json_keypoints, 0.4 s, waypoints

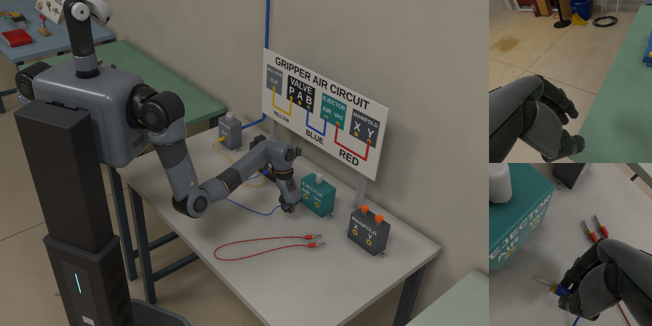R 359 -503 910, 21 36 -91, -44 -80 -42, 7, tips 16 31 124, 24 56 125, 6 53 124, -13 42 57. L 470 355 1039, 41 2 -91, 36 -92 14, 26, tips 17 -26 123, 25 -68 125, 6 -69 124, -13 -40 67. Base. Camera -956 -920 2059, 75 33 -58, 41 -91 1
{"right": {"points": [333.8, -546.4, 1018.9, 365.1, -492.4, 915.6, 353.4, -513.7, 904.4], "thumb": [15.8, 31.2, 124.0], "index": [24.2, 55.6, 125.5], "middle": [5.6, 53.4, 123.6], "ring": [-13.5, 42.1, 57.2]}, "left": {"points": [421.6, 352.0, 1148.8, 478.5, 333.4, 1042.3, 462.1, 376.0, 1036.1], "thumb": [17.0, -25.6, 123.4], "index": [25.4, -67.7, 124.8], "middle": [5.6, -68.7, 124.2], "ring": [-13.1, -40.2, 66.8]}, "base": [0.0, 0.0, 0.000]}

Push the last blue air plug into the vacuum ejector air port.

{"right": {"points": [362.5, -567.3, 1010.9, 395.8, -518.3, 906.1, 385.4, -533.3, 897.7], "thumb": [18.9, 52.8, 117.3], "index": [23.2, 43.3, 120.8], "middle": [5.6, 47.6, 120.4], "ring": [-13.2, 41.3, 57.6]}, "left": {"points": [422.0, 351.8, 1148.7, 478.8, 333.3, 1042.2, 462.5, 375.7, 1036.0], "thumb": [16.8, -25.3, 123.5], "index": [25.5, -68.4, 124.8], "ring": [-13.3, -40.2, 66.9]}}
